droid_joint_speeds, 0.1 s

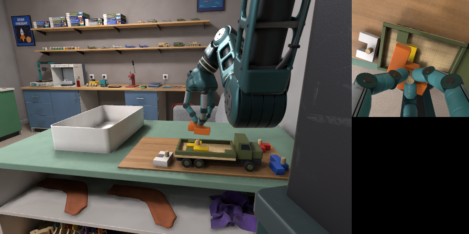R joints 13 8 118 39 -103 129, 431 -9 154, 1 2 -100, -58 -81 -2, 8, tips 0 -13 152, 10 6 152, -11 6 152. Torso joints 759. Base. Camera -162 183 329, 95 -18 -26, -19 -98 -1

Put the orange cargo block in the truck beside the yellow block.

[0.32, -0.11, -0.23, 0.12, -0.09, -0.62, 1.00, 0.000, 0.000, 0.000, 0.000, 0.000, 0.000, 0.000, 0.000, 0.000, 0.000, 0.000, 0.000, 0.00]
